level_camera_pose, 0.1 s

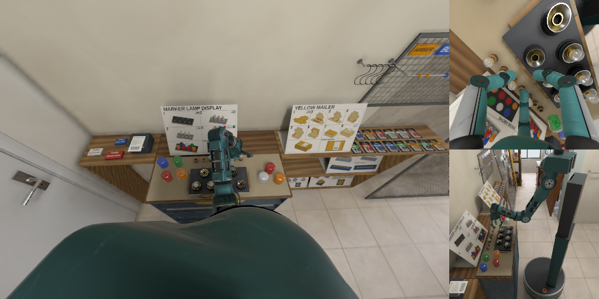R 37 685 408, 0 100 -1, -89 0 -45, 36, tips 0 -26 152, 23 13 152, -23 13 152. Base. Head 25 55. Camera 801, 0 82 57, 100 0 0
R509671352500600499411500455036t500500500i500500500m500500500 B500500500 E500500

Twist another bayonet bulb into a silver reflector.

R512673363500600500413500451036m499500500
